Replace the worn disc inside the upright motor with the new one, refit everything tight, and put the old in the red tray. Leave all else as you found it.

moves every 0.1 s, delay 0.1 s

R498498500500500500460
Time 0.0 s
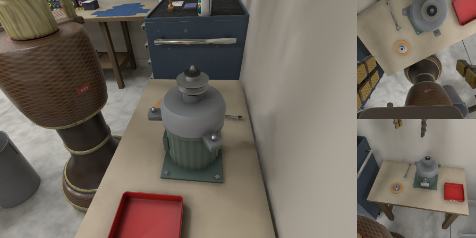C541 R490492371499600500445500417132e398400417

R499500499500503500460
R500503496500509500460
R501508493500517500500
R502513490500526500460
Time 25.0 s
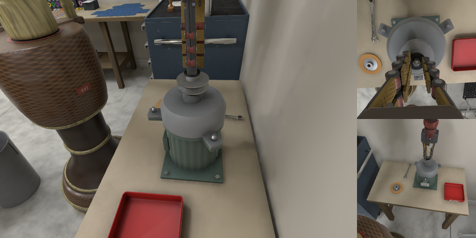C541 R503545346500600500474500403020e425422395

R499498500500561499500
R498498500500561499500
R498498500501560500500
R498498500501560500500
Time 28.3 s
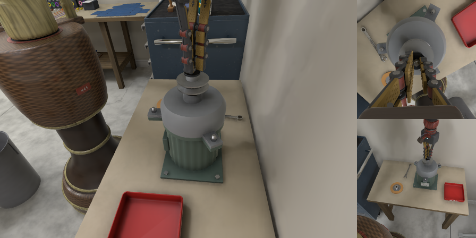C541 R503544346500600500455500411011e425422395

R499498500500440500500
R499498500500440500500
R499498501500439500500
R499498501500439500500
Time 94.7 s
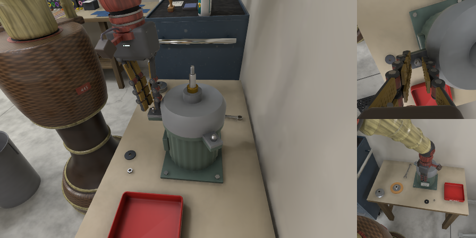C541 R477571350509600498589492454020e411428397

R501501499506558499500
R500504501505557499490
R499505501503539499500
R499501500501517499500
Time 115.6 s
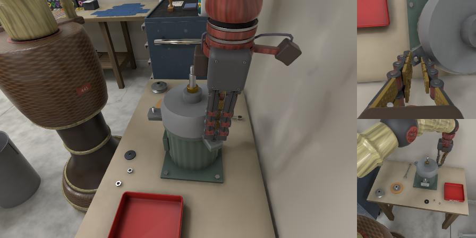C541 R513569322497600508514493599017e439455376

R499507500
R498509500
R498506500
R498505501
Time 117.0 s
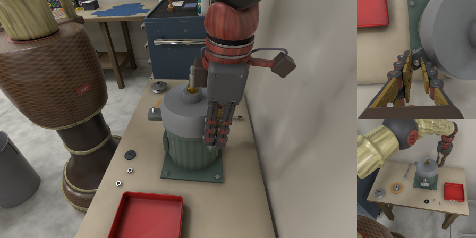C541 R513574322497600508513493599015e440459375

hold
hold
hold
hold
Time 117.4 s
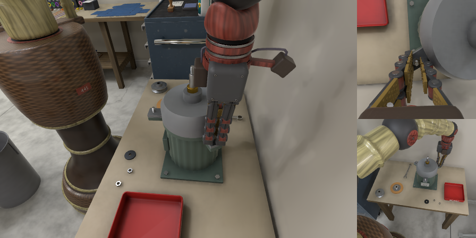C541 R513574322497600508513493599012e440459375

hold
R499499500502488499500
R499499499506465498500
R499498499508448497500
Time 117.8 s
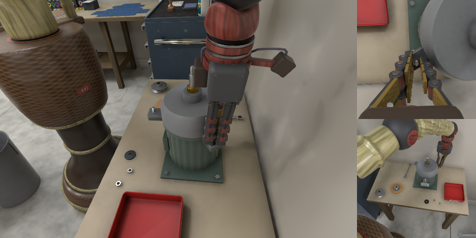C541 R513574322497600508507492599012e440459375

R499499499507442495500
R499499499504441493500
R499499500502440491500
R499499500500440491500
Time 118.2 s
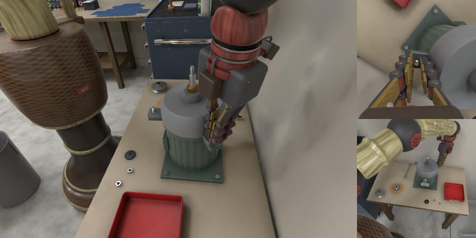C541 R513574322494599514435486574012e441462373

R499499500498440492500
R499499500498453494510
R499499500499476496508
hold
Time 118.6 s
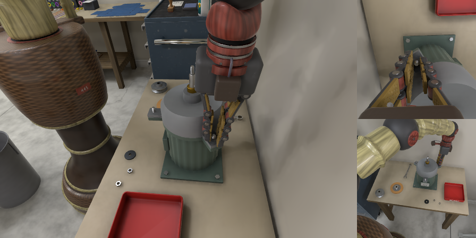C541 R513574322496600509400495505012e440459375

hold
hold
hold
hold
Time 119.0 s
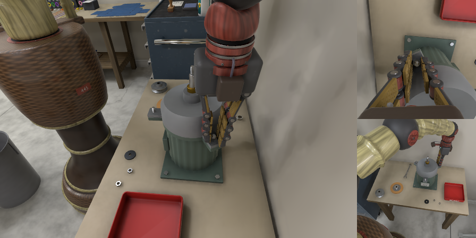C541 R513574322497600508400497499019e440459375

hold
R499496500499512501500
R499493500499534503500
R500491500498551504500
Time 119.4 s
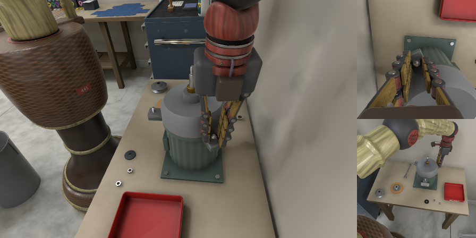C541 R513574322497600508400496505020e440458375

R499494499498557504500
R500497498498558504500
R499498499499558504500
R499498500498558504500
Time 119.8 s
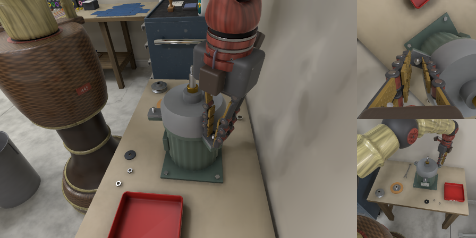C541 R513572321497600508433492573020e440457375

R498498502498558504500
R498500503498558504500
R498504502499558504500
R498505501499545504489
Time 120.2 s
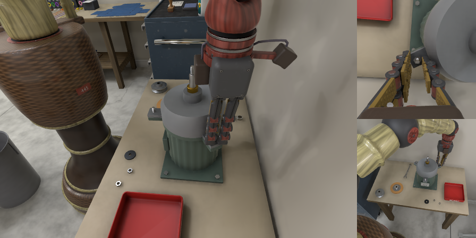C541 R513572321497600508510493599020e440457375

R498503500499523502500
Re502515499
hold
hold
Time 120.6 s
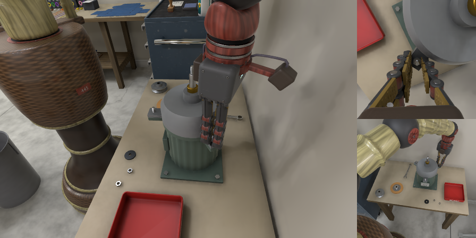C541 R513574322497600508549495587014e440458375

hold
hold
R498498500500500500496
R499498500502488499500
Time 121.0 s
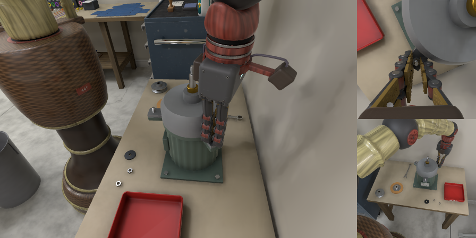C541 R513574322497600508549495587012e440458375

R499498499506465498500
R499498499508449497500
R499498499506443495500
R499498500504442493500
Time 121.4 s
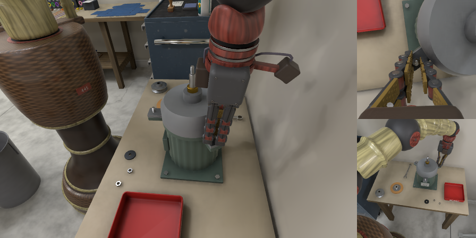C541 R513574322495599513510488599012e441461373

R499498500503442492500
R499498500503442492500
R499499500502442492500
R499499500500442491500
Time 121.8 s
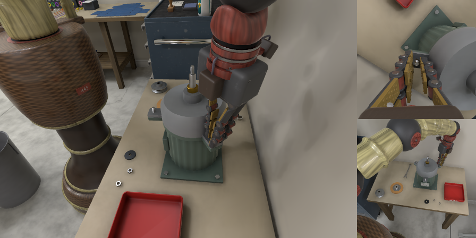C541 R513574322494599513433486573012e441462373

R499499500498442491500
R499499500498455494510
R499499499499477497508
hold
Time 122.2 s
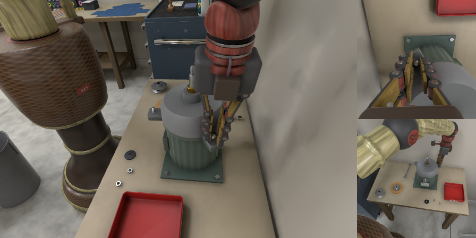C541 R513574322496600508400496505012e440459375

hold
hold
R498498501500500500500
R499496501500512501500
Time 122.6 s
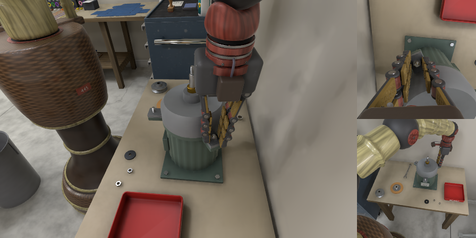C541 R513574321497600508400497499020e440458375

R499493501499535503500
R499492500498552504500
R499494499498557504500
R499497498498557504500
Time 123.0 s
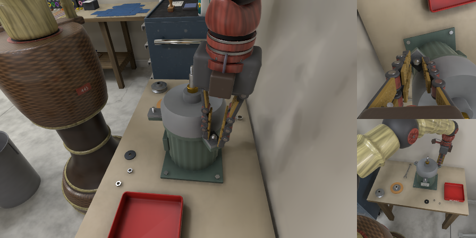C541 R513572322497600508409494540020e440457375

R499499499498558504500
R499499501498558504500
R498498502499558504500
R498499502499558504500
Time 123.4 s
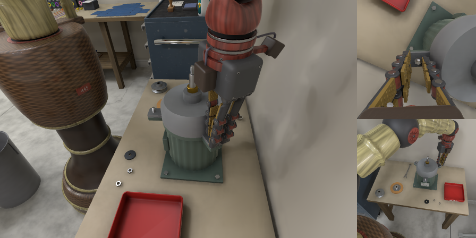C541 R513572321497600508469492595020e440457375

R498503502498558504500
R499505502498545504489
R499503501499523502500
hold
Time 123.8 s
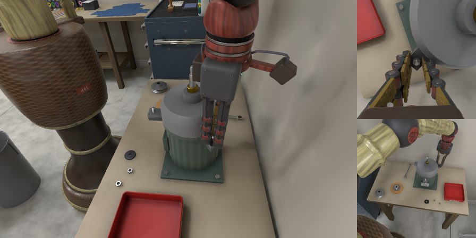C541 R513573322497600508544494590020e440457375

hold
hold
hold
hold
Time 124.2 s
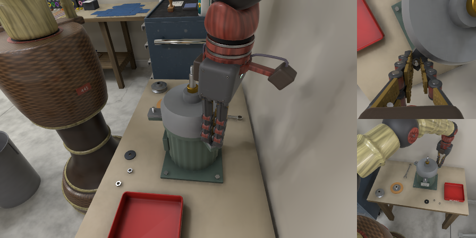C541 R513574322497600508549495587013e440457375

R498498500500500500496
R499498500502488499500
R499498499506466498500
R499498499508449497500
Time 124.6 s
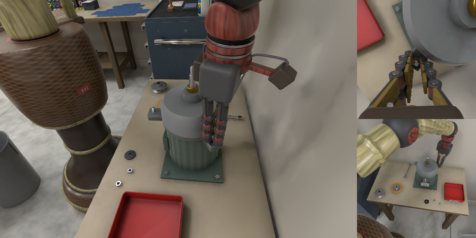C541 R513574322496600508544494590012e440457375

R499498499506442495500
R499498499504442493500
R499498500504442492500
R499499500503442492500
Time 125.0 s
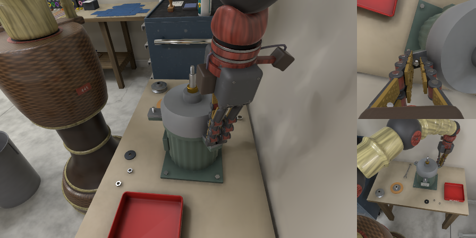C541 R513574322494599513469486594012e442461373

R499499500502442491500
R499499500500442491500
R499499500498442492500
R499499500498455494500
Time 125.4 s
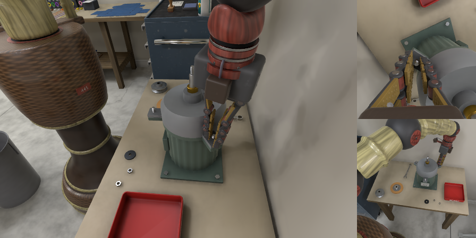C541 R513573322495599512408491539012e441459373

R499499500499477497500
hold
hold
R499498500500500500500
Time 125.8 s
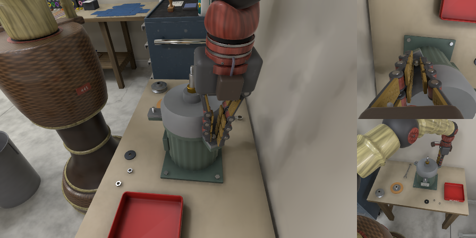C541 R513574322496600508400496499012e440457375

hold
hold
hold
R498498500500500500500
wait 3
R499498501500500500510
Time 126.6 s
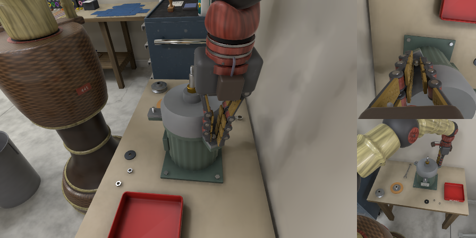C541 R513574322496600508400496498012e440457375

R499498501500500500508
hold
hold
hold
R499496500499515500500
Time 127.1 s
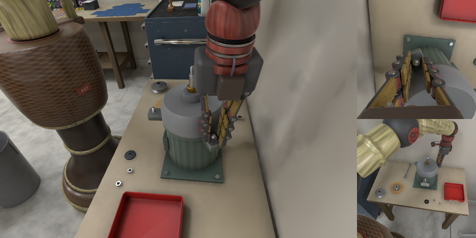C541 R513573322496600508400496498020e440457375

R499493499498538502500
R499492498498553504500
R500495498498558504500
R500499498498558504500
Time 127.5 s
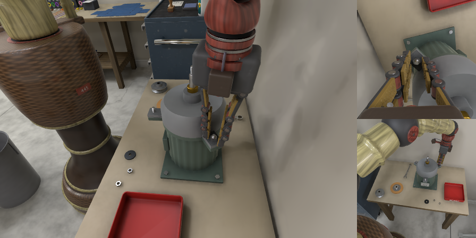C541 R513572322497600508409494542020e440456375

R499499499499558504500
R498498501499558504500
R498497503498558504500
R498500503498558505500
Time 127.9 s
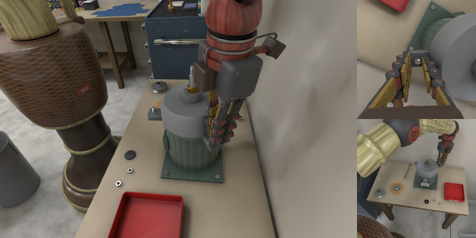C541 R513572321497600508471491595020e440456374

R499504502498557505489
R499506501499543503500
R499503500499521501500
R498499500
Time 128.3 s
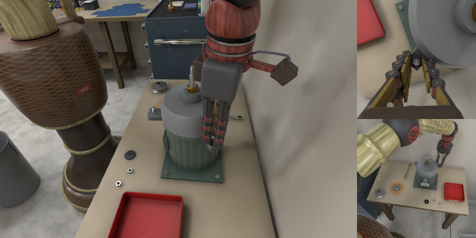C541 R513574322497600508545494589020e441456374

hold
hold
hold
R498498500500500500496
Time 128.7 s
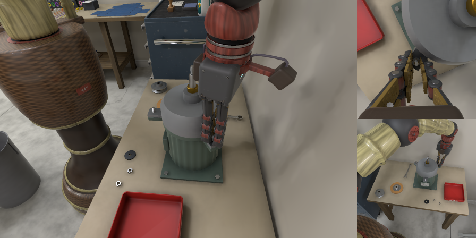C541 R513574322497600508549495587013e440456375

hold
R498498500503485499500
R498498500507463498500
R498498499507448497500
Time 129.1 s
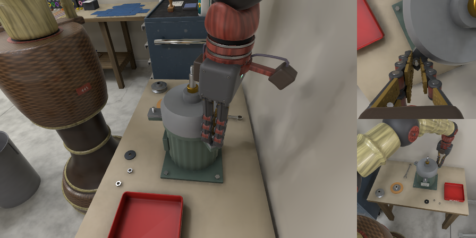C541 R513574322497600509543494590012e441457374

R498498499506443494500
R498498500504441493500
R498498500504441492500
R499498500502442492500
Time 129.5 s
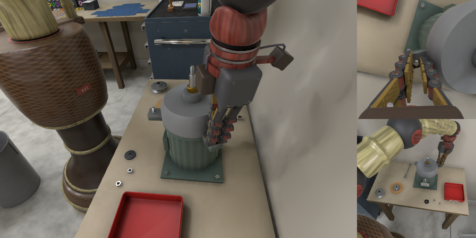C541 R513574322495599513467486593012e442459372

R499499500501442492500
R499499500499442492500
R499499500498442492510
R499499500499456494508
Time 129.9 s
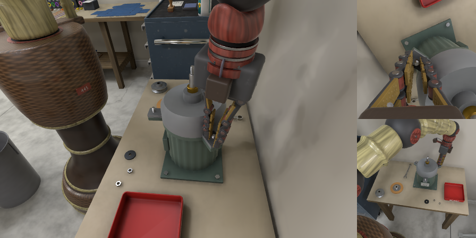C541 R513573322495599511408492538012e441458373

R499499499499479497500
Re503511499
R499499499500499500500
R499498500500500500500
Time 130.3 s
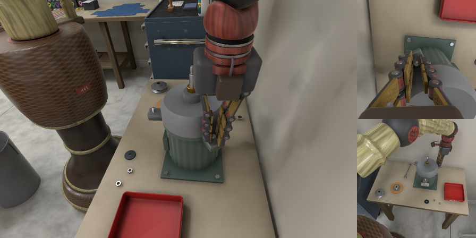C541 R513574322497600508400497499016e440457374

hold
R499496501499515501500
R499492501499537503500
R499491500499552504500
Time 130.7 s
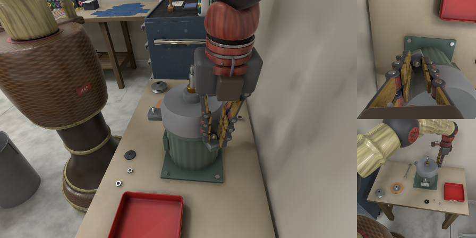C541 R513574322497600508400496506020e440457375

R499494498498557504500
R499497498498558504500
R499498499498558504500
R499498501499558504500
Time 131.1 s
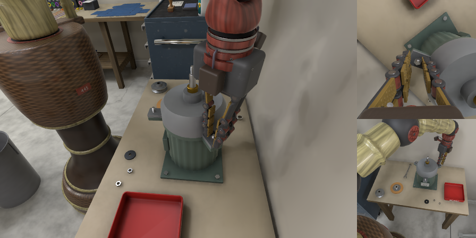C541 R513572321497600508434492575020e440456375

R498499503499558504500
R498501503498558504500
R498504502498557505489
R498505501499543504500
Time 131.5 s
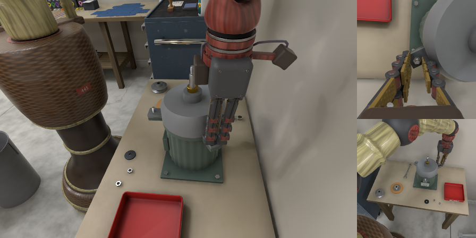C541 R513572322497600508512492599020e440455375

R499502500499521501500
R499499500
R498498501500500500500
hold
